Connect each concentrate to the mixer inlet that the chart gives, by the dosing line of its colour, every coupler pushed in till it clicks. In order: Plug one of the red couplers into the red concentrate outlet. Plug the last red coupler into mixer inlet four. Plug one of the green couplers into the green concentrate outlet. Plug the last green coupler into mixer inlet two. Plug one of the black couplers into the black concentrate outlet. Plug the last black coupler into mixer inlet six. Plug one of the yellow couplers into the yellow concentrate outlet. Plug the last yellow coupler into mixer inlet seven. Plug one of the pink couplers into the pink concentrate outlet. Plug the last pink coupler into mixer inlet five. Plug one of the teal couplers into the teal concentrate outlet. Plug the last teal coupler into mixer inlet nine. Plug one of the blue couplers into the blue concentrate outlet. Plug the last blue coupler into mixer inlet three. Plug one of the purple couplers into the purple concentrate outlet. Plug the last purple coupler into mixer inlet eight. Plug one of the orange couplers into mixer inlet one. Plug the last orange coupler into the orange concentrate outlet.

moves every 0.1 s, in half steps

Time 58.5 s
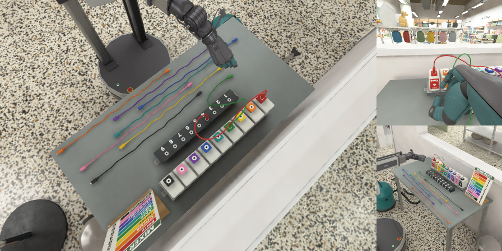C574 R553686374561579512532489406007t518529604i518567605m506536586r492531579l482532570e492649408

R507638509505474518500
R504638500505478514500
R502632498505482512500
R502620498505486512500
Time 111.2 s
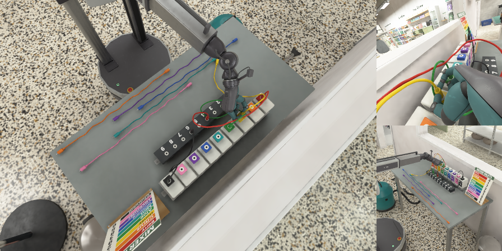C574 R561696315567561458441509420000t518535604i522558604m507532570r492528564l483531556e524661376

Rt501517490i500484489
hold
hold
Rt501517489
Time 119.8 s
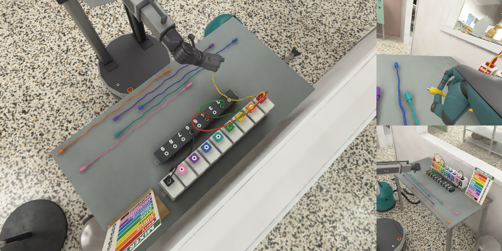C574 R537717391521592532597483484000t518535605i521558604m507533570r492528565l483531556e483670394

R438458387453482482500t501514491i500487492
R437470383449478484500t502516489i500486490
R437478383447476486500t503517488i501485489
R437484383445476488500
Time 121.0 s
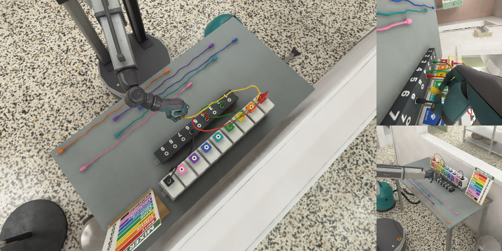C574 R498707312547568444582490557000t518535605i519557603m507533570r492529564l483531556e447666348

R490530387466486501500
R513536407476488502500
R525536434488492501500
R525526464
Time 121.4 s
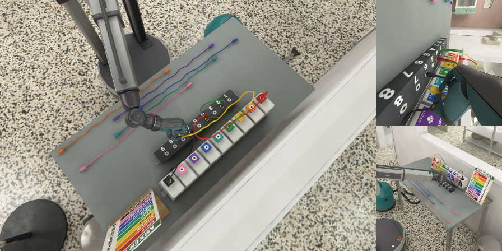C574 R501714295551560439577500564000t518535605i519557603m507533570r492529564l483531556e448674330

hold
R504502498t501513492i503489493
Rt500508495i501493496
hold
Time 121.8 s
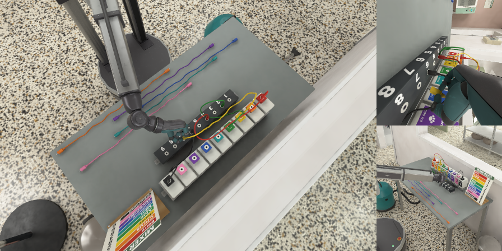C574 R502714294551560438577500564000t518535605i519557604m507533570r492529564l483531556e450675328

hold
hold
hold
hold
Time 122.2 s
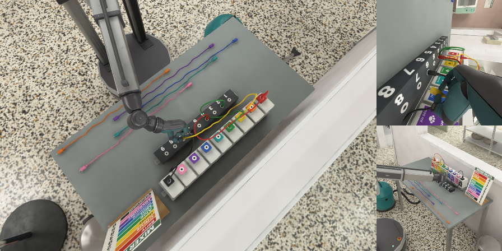C574 R502714294551560438577500563000t518535605i519557604m507533570r492529564l483531556e450675328

hold
R496516504488500493500
R493528508481500489500
R495522508484500493500t501509494i502491495
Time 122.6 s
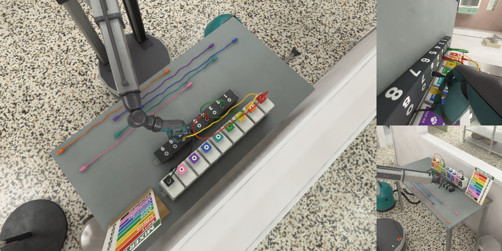C574 R501717295553554435577501563000t518535605i519557604m507533570r492529564l483531556e448680331

R500508502t501508494i502492495
hold
hold
Rt500508495
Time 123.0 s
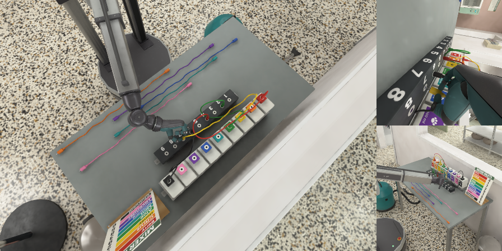C574 R501718295553552433577502563000t518535605i520557604m507533570r492529564l483531556e448681332

hold
hold
R502500498500500498500
R504500496
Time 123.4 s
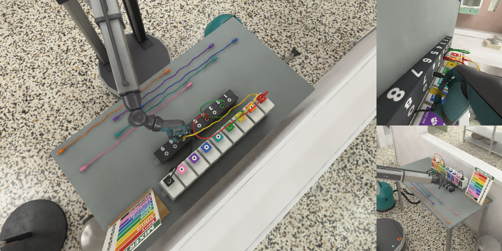C574 R501718295554551433577502563000t518535605i520557604m507533570r492529564l483531556e448681332

R504504496
R502506498
R500510498
R500510500
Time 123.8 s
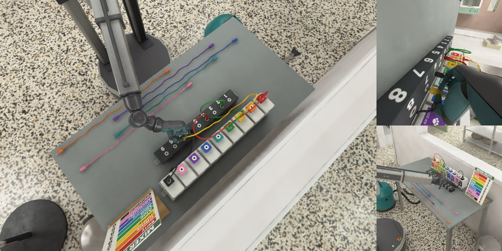C574 R502720294554551433577502563000t518535605i520557603m507533570r492529564l483531556e448682332

R498510502
R496510502
Rt502510494i501490495
R500506500t503511493i501489493
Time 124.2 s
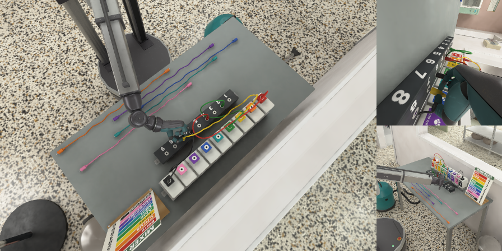C574 R501720295554551433577501563000t517536605i521558604m507533570r492529564l483531556e448684332

R500506500t503513492i501488492
Rt503514491i501486491
Rt504516489i501485489
Rt504517489
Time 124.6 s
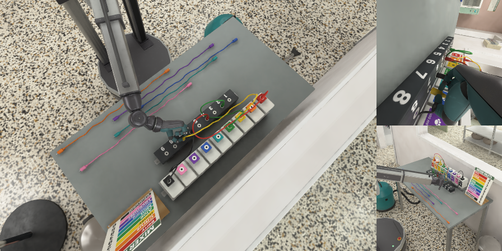C574 R501721295554551433577502563000t517535605i519557604m507533570r492529564l483531556e448684332

hold
R502506500t504520485i504482486
R500510500t505521485
R500514500i505481485
R500516500
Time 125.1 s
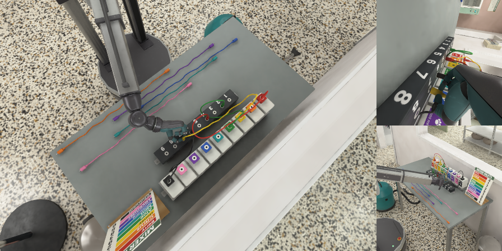C574 R501721295554551433577502563000t517536605i519557604m507533570r492529564l483531556e447684332

R502518498
R502520498
hold
hold
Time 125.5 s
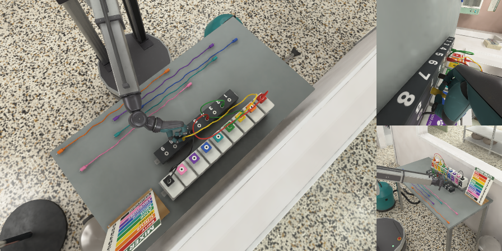C574 R501722295554551433577502563000t517536605i519557604m507533570r492529564l483531556e447685332

hold
R502508500t504517489i503485489
R500504500t501506497i501495497r500500499
R500502500t500499500i500501500r500500501l500500501
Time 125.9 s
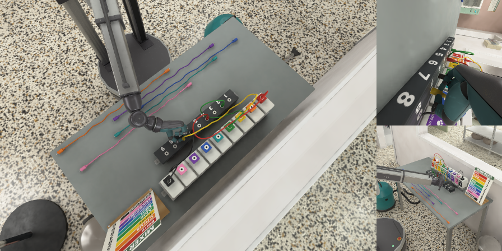C574 R501722295554551433577502563000t517536605i519558604m507533570r492529564l483531556e447685332

R500500500r499500500l499500500
Rt500498500i500501500r500500499l500500499
R500498500r500500499l501500500
R491488511t500497500i499503501l501500500
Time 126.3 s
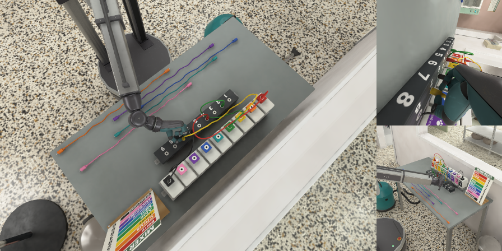C574 R500722295554551433577502563000t516534605i519559604m507533570r492529564l483531556e447685332

R480474525t500493500i498508501m500500505r500500503l500500502
R467456540500502502500t501495499m499501510l499500509
R456438549500506504500t501498499i499505501m499501507r499501509l500500507
R445422542502514506500m499500507l500501510
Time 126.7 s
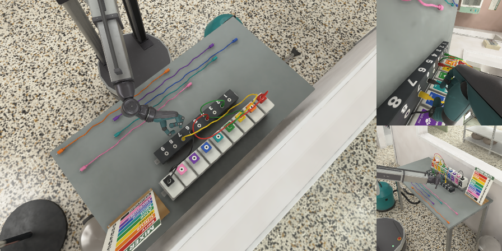C574 R493711304551552431579503561006t517528604i518567605m506533578r492529571l482530563e442676341

R434420525505522508500m500501506
R416444494509532509500m500501506r500501503l500501505
R398472468513540511500m500501503r500501503l500502504
R387492451515546511500m500501503l500501502
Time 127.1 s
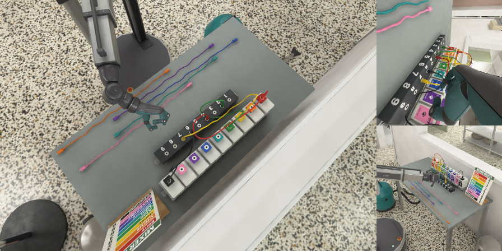C574 R473701302530560426591505541006t518529604i518567605m506534583r492531577l482532568e431663350

R388498447515550509500m500501503r500501502l500501502
R388504445516554507500l500500502
R390508446516554507500m500501502
R388508443514554505500m500502501
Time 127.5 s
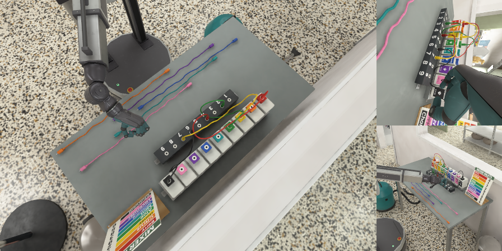C574 R449703292499569428600507506007t518529604i518567605m507535586r492531578l482532570e421659348

R390510444512556503500
R388512443508556501500
R388514441504554500500
R388516441502552498500
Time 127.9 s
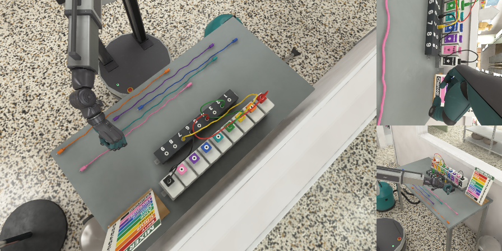C574 R424705281474573437595507468007t518529604i518567605m507536586r492531578l482532570e411659343

R390518442500552496500
R390520442498548494500
R388524443496546494500
R390534446494542496500
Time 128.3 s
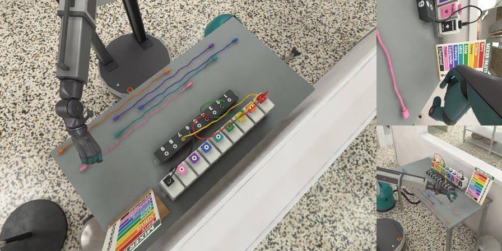C574 R400709270458575448579502438008t518529604i518567605m507536586r492531578l482532570e400663336

R398546448496536496500
R421564458498528496500
R448578470502520496500
R475576484504512498500
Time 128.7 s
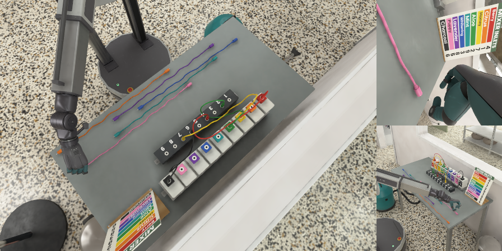C574 R384723263452576457566499425008t518529604i518567605m507536586r492531578l482532570e391674328

R492560493
R502534500
R502514500
hold
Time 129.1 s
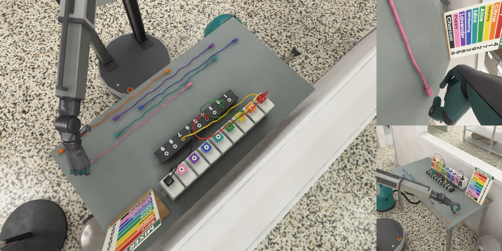C574 R384729262452577458566500425008t518529604i518567605m507536586r492531578l482532570e391681326

hold
R506508504500498500500
R509514509500496500500
R507518509
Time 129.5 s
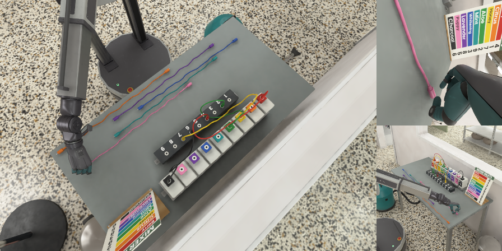C574 R385731264452577457567500426008t518529604i518567605m507536586r492531578l482532570e391682327

R504520502500498500500
R502520500
R502520500
R500516500
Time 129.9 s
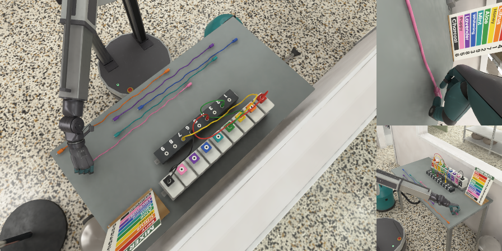C574 R385734264453577457567500426008t518529604i518567605m507536586r492531578l482532570e391686327

R500512500
R500506500
hold
Rt500502500i500498500
R502502498t500505500i501495499
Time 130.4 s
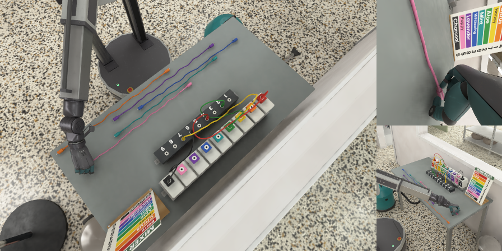C574 R385736264453577457567500426007t518529604i518567605m507536586r492531578l482532570e391687327

hold
Ri501495499
Ri501495499
hold
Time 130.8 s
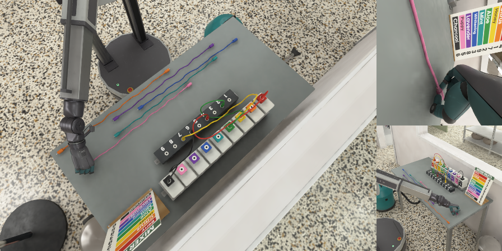C574 R385736264453577457567500426000t517534605i519562604m507536586r492531578l482532570e391687327

Rt500499500i500499500
Rt501503497i501495498m500499499r500499498l501500499
Rt501510494i502490494m500498496r500499496l501499497
Rt502515491i503486491l502499496
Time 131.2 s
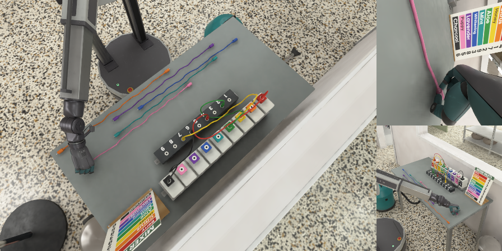C574 R385736264453577457567500426000t518534603i519560604m507535585r492531577l482532569e391687327

Rm500498496r500499496l502499496
Rt501512494i502490495m500498496r500499496l502500496
Rt501507497i501495498m500498496r500499496l501499496
Rm500499496r500499496l501499496
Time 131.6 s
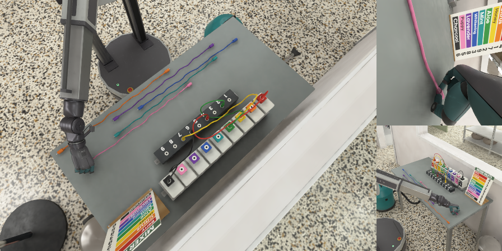C574 R385736264453577457567500426000t518535604i519559603m507533579r492530572l484530563e391687327

Rt501508495i501492496m500499496r500499496l500499496
Rt501510494i501490495m500499496r500499496
Rt501511493i502489494m500499496r500499496
Rt501510494i502490495m500499496r500499496l501501498
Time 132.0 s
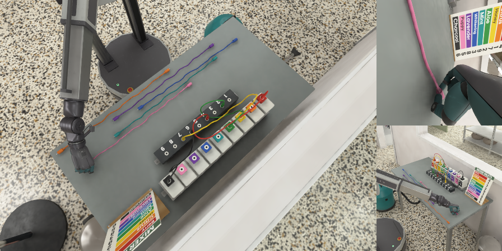C574 R385736264453577457567500426000t517536604i519559603m507532575r492528568l483530559e391687327

Rt501506496i501493497m500500496r500499496
Rt501507496r500500496
Rt501506496m500501498l500501499
R502498500t502509495i502491495m500501498
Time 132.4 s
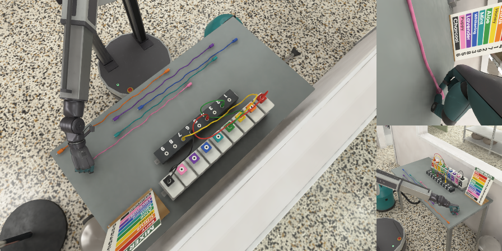C574 R385736264453577457567500426000t517535604i519560604m507532571r492528565l484531557e391687327

R502476500t501510494i502489494
R504448498498502498500t501509494i502490495r499501498
R512418499495508490500t501506496i502493497m500500499r499501497
R524400502491514481500i501493497
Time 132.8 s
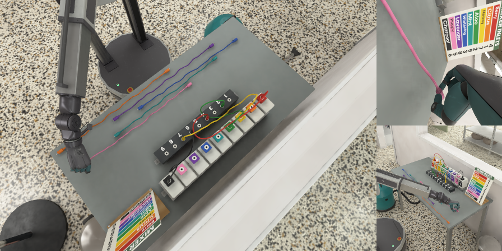C574 R387724264455578456564495424000t518535604i519560604m507533570r492529564l483531556e392679328

R536384503490520473500r500500498
R542378503488524467500t501508495i501491495
R548376502487528461500t501510494i502490494
R554382502487528455500t501511493i503488493
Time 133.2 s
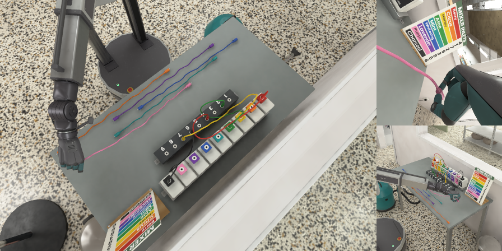C574 R396699264467584456546474415000t518535604i519559604m507532569r492529564l483531556e398661332

R564390503490528451500t501513492i503487492
R578400504490528447500t502514491i502486491
R592416505492526445500t503515491i498486490
R604430506494526441500
